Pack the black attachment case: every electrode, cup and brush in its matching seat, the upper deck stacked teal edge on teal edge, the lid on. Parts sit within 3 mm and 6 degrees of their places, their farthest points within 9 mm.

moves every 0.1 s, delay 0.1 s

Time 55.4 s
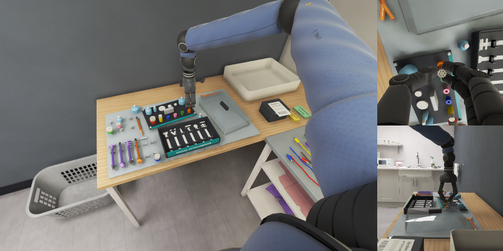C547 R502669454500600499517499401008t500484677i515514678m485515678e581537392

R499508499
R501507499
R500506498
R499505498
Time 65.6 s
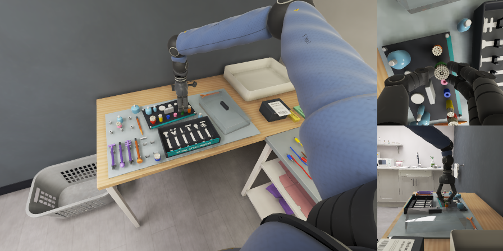C547 R492672449500600499517499401022t500478676i515523678m485522678e575541394

R500504498
R499502499
R499501499
hold
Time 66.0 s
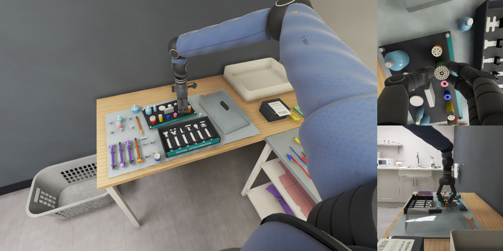C547 R492675449500600499517499401022t500478676i515523678m485522678e575542394

hold
hold
Rt500502499i500498499m500498499
Rt500499500i500499500m500499500
Rt500499500i500502500m500502500
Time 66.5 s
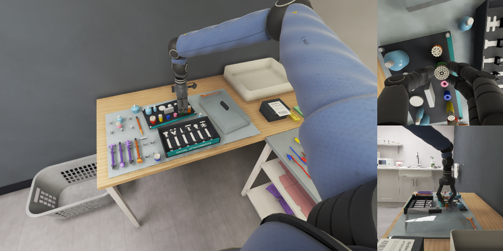C547 R492675449500600499517499401022t500477677i515523678m485522678e574542394

Rt500498500i500503500m500503500
Rt500497500i500504500m500504500
hold
Ri500501500
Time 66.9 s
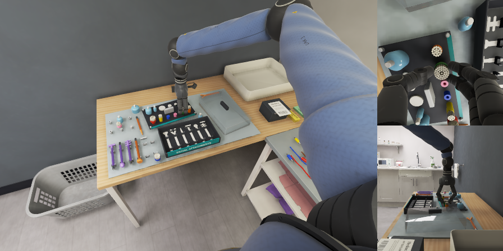C547 R492675449500600499517499401028t500475677i515526678m485525678e574542394

Rt500499500i500499500
R500495499t500499500i500499500
R500489499
R499479499
R498470498500501500500
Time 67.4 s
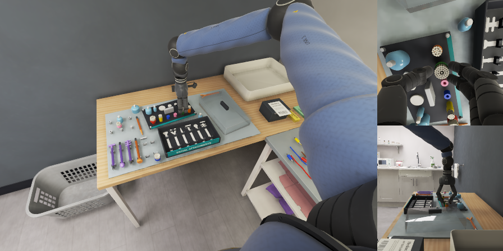C547 R492674449500600499517499401030t500473677i515526678m485526678e575542394

R491470500500505500500
R480479501500510500500
R466491503500517499500e465504505
R453496505500525499500e452511506
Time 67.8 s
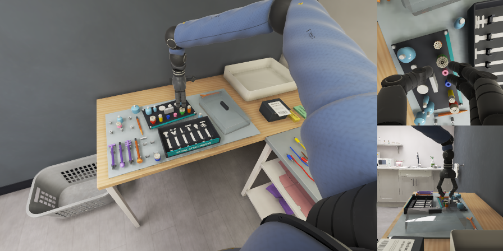C547 R488663450499600499510499400031t500473677i515526678m485526678e573537394

R443498506500531500500e446515505
R439499506501533500500
R438498507501534500500
R437499506501534500500e432511496
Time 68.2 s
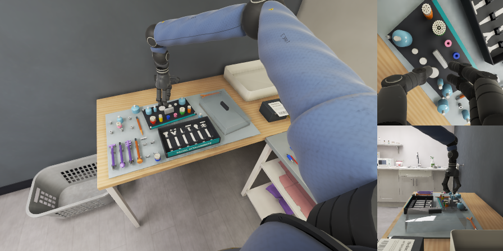C547 R470663452500600499475499403031t500473677i515526678m485526678e553542395

R437499506501534500500e428509492
R437497507501534500500e426515488
R441500506501532500500e426517484
R447503506501529500500e426517480
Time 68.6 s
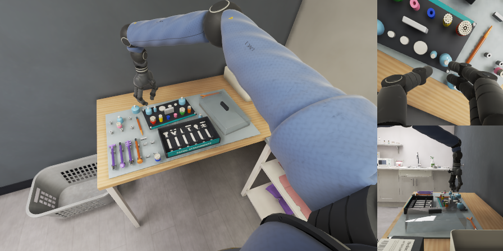C547 R441663456500600499427499431031t500473677i515526678m485526678e525547393

R458506505502523500500
R472509502502516500500
R486509500501509500500
hold
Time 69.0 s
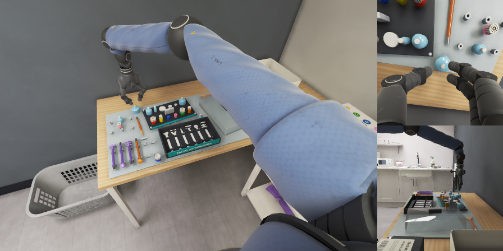C547 R423667458500600499408499460031t500473677i515526678m485526678e501554385

R500499500
hold
hold
R500505497t500492500i500508500m500508500
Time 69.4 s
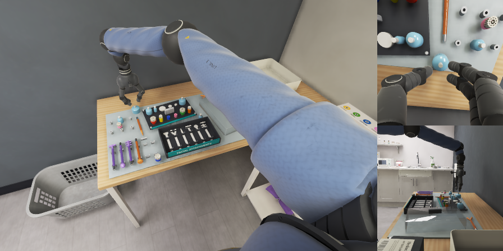C547 R421668459499600499407499463031t500473677i515526678m485526678e498555384

R501512497501499500500t500489500i500511500m500511500
R501518497
R501518498
R500518498
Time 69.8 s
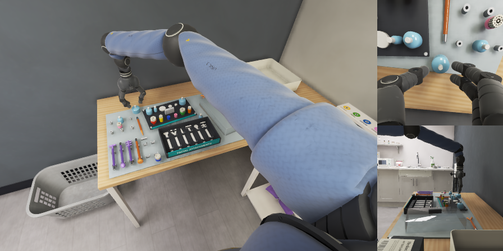C547 R422672459500600500408500462049t500463677i515535678m485535678e499558384

R500515498
R500514497
R501511498
R501506499
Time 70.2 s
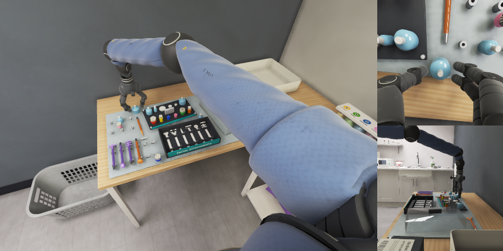C547 R421679458500600500408499462052t500462677i515537678m485537678e497563383

R500503498
hold
hold
R501498498
